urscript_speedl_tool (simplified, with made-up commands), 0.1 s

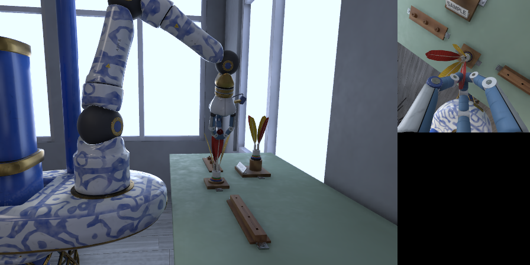R 76 147 880, -4 94 33, 10 34 -94, 0, tips 0 -9 146, 6 3 146, -6 3 146. Base. Camera 345, 0 16 99, 100 -2 0

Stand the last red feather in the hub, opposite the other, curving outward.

speedl(in_tool([0.001, 0.005, 0.018, 0.00, 0.00, 0.00]), a=5)
rq_move(246)
set_thumb([0.000, 0.000, 0.000])
set_index([0.000, 0.000, 0.000])
set_middle([0.000, 0.000, 0.000])
set_base([0.000, 0.000, 0.00])
